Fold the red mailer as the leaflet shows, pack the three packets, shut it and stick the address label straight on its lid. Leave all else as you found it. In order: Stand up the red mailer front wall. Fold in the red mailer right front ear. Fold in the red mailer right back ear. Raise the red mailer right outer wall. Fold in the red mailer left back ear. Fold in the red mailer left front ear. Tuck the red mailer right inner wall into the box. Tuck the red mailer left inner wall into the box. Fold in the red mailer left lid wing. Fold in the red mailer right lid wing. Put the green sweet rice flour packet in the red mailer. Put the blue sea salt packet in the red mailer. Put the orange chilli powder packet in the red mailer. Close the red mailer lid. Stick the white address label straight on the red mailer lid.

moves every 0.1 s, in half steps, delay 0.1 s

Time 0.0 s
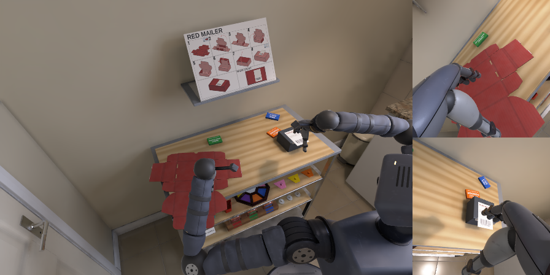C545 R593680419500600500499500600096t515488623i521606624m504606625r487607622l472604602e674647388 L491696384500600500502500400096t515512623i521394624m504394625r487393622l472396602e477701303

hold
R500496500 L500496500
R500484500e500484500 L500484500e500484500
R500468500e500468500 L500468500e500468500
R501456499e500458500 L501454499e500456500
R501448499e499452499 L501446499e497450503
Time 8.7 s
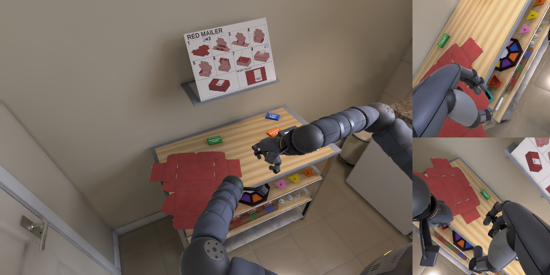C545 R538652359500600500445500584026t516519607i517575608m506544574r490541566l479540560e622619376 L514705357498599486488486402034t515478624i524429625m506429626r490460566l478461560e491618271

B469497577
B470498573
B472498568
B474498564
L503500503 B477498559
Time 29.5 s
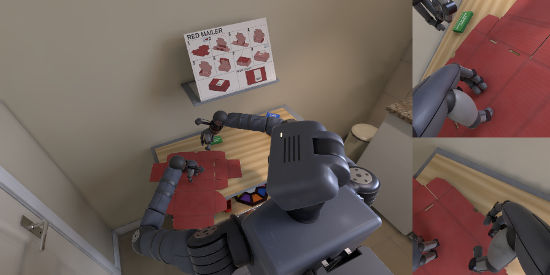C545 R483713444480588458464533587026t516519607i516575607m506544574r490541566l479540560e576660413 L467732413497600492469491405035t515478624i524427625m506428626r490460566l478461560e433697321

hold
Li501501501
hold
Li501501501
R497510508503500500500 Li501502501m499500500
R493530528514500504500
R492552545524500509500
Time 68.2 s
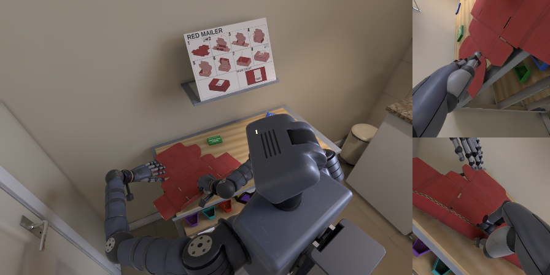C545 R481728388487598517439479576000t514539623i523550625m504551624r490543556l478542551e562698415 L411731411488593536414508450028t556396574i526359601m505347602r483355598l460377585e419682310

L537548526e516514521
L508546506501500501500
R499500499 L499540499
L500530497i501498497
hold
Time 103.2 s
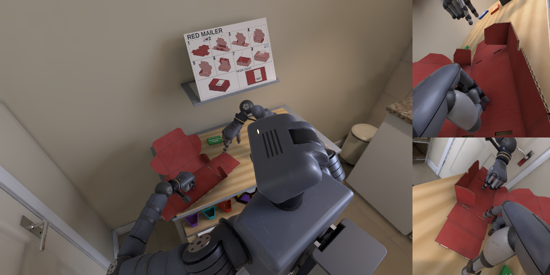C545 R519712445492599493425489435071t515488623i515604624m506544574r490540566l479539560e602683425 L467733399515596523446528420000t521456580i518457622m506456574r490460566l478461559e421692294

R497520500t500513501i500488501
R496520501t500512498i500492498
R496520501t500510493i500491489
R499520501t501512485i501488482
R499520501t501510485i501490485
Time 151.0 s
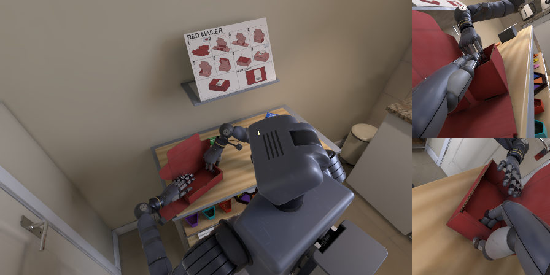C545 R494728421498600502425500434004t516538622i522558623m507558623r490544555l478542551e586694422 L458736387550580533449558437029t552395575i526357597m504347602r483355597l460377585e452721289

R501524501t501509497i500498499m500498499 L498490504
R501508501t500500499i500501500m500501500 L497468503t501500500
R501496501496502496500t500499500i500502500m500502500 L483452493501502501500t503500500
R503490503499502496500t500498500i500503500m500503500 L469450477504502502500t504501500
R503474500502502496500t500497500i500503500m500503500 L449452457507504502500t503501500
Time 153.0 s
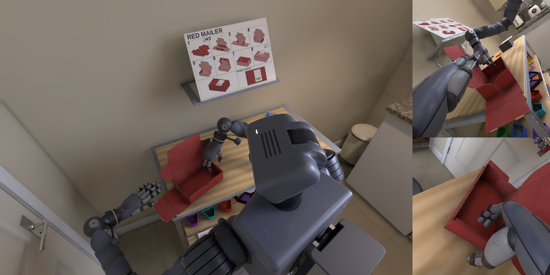C545 R495720422505600505425507435059t515510625i524584625m507584625r490540566l479540559e584690424 L425713362546579540440561448030t556396574i526357597m504347602r483355597l460377585e436709276

Lt500500501
hold
hold
Lt512509504i500506506m500503503r500503503
Lt523535521i499515514m501515512r500525518l501510509
Lt512564539i498529523m502529520r504576517l506544519
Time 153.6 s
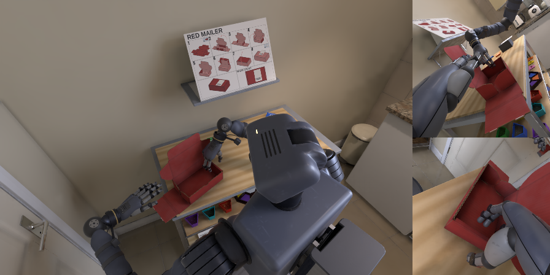C545 R495720422505600505425507435059t515510625i524584625m507584625r490540566l479540559e583690424 L425713362546579540440561448031t558398576i526358599m504347603r483356598l460377585e436709276

Lt476585544i498529520m502539518r507596480l515576498
Lt443580529m501528511r506570451l516567467
Lt451551510i499511505m500517503l504536458
Lt473527498r501504482l506508477
Lt488511497m500503500r500501494l504500492
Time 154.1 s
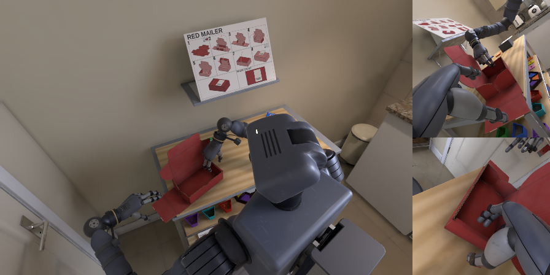C545 R495720422505600505425507435059t515510625i524584625m507584625r490540566l479540559e583690424 L425713362546579540440561448095t528502626i524392624m506391625r490459573l475461569e436709276

Lt493505498r500500496l502499497
Rt500497500i500504501m500502500r500500502
Rt500490501i499510501m499508501r499498515l501497507
Rt500483500i498517500m498516501r498510540l500501528 Lt499500500
Rt500483498i498516498m498518500r496545552l496526546
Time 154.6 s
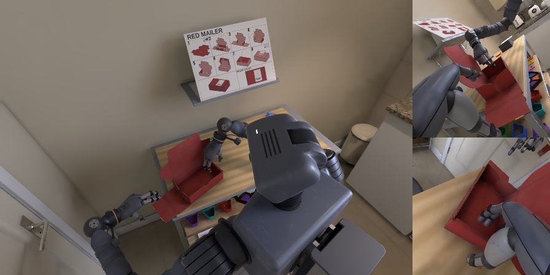C545 R495720422505600505425507435067t515505625i523589626m506587626r490539571l479538561e583690424 L425713362546579540440561448096t516512623i524394624m506394625r490460566l478461560e436709276

Rt500489498m498514499r498568536l491561536
Ri499504499m499507499r499548513l493558514
Rr501528500l497533496
Rr500510498l500512494
Rl500507496
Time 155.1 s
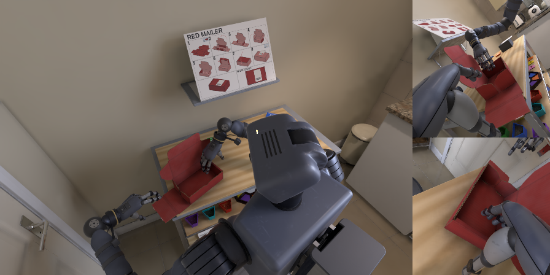C545 R495720422505600505424507435096t515488623i521605624m504606625r487600622l472597606e584690424 L425713362546579540440561448096t515512623i524394624m506394625r490460566l478461560e436709276

Rt500507501i500497501m500497500r500497500l501488505 L501500499t500492502i500503501m500503500
R500502497t500516501i500488501m500488500r500488500 L503506500t500483502i500512501m500512500
R497508497t500515501r500488500l500496502 L501514501501500499500t500484501m500512500
R496512496501500499500t500512500i500490499m500489500r500488500l500497501 L501518501t500489500i500511500m500512500
R496512496t500505500i500491499m500488500r500490500l500496501 L500518500501500499500t500490500i500510500m500512500
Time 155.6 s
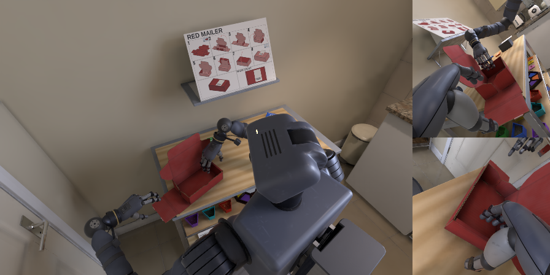C545 R495721421505600505425507435077t515502625i521594626m504596625r487595622l473590609e583690424 L426715362547579540441562448078t515497625i524405626m506404625r490460566l478461560e437709276

R498510494501500499500t500504500i501500500m500499500r500496500l500497501 L500518500501500499500t500487500i500511500m500512500
R499510496t501513500i500496501m500498500r500497500l500498500 L503518500t500487500i500510500m500512500
R499512496501500499500t500501500i500498500m500499500r500498500l500499500 L503518500501500499500t500490500i500511500m500512500
R497512497t501508500i500492500m500495500 L501518501t500491500i500512500m500512500
R496510496501500499500t500495500i500500499m500498500 L501518501t500498500i500507500m500505500
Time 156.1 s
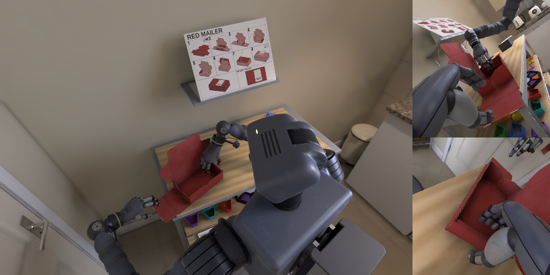C545 R494724420506600506425509435058t515514625i521586626m504588626r488586622l472587609e583691423 L426720362548578541441563449044t515481625i524421626m506423625r490460566l478461560e438711276

R496510496i500500499m500497500 L501518501501500499500t500497500i500506500m500505500
R498510494501500499500i500501500 L501518501t500493498i500504499m500504499l501500499
R498510494 L500516500t500498500i500503500m500502500
R498510494501500499500 L500516500i500501500m500501500
R497512497 L503518500501500499500
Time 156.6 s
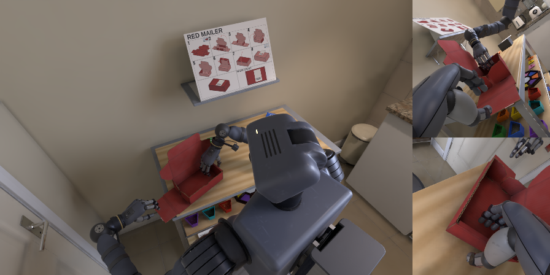C545 R493727419508599507425510435060t515510625i521584625m504584626r488585622l472587609e582692423 L426724362548577542442564450026t515473624i524432625m506432625r490460566l479461560e440712277

R497512497500500497500 L503518500
R499512496 L501518501501500499500
R499514496501500499500 L501518501
R499518499 L501516501501500499500
R500518500 L500516500
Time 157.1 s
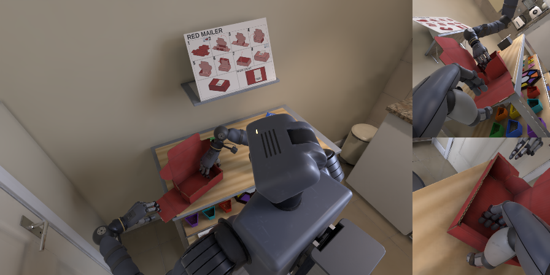C545 R493730418509599508425512435060t515509625i521584625m504584626r488585622l472587609e581693422 L427729363549576543443565451028t515475625i524432626m506432625r490460566l479461559e441713278

R501518501m500501500 L500518500501500499500
R503520503 L501518501
R503522503i500502500 L500518503500500497500
R503522503m500503500 L498512504
hold
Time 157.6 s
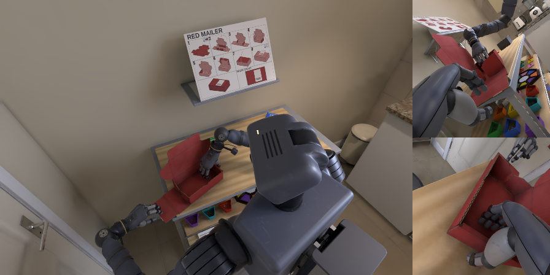C545 R492731418507599507425510435058t515509625i521582625m504582625r488585622l472587609e581694421 L427734362550575544444567451028t515475625i524432626m506432625r490460566l479461559e442714279

Ri499503501
Ri499504501m499504501
hold
Ri499505501
Rm500504501
Ri500506501 L496502504
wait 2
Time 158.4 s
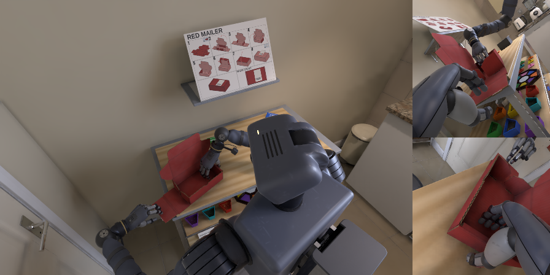C545 R492731418507600506425509435059t515509625i521582625m504584625r488585622l472587609e581694421 L427734363551574544444567451028t515475625i524432626m506432625r490460566l479461559e442714279

Ri500506501m500503501
Ri500507500
L504502507
L516504518
Ri499508500 L524504524500498500500
L525502526
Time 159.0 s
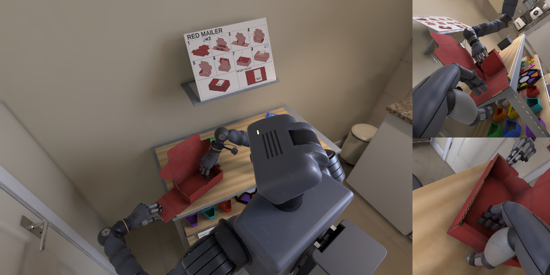C545 R492731418507600506425509435059t515509625i521583625m504585625r488585622l472587609e581694421 L429734365551574544444567451028t515475625i524432626m506432625r490460566l479461559e443715280

L521492521
Ri499509500 L513476515
L506464510499500501500
Rm500502501 L506458510
L510456515496500504500t500499499
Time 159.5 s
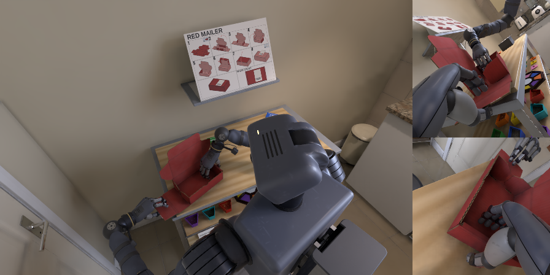C545 R492731418507600507425509435060t515509625i521583626m504585625r488585622l472587609e581694421 L434728369549575544443566451029t515476625i524432626m506432625r490460566l479461559e445716280

Ri499510500 L519454521493500507500
Rm500501501 L524456527491500508500
L529458530492500509500t500498500
L533464535491500511500t500497500
Ri499511499 L535470536489500512500
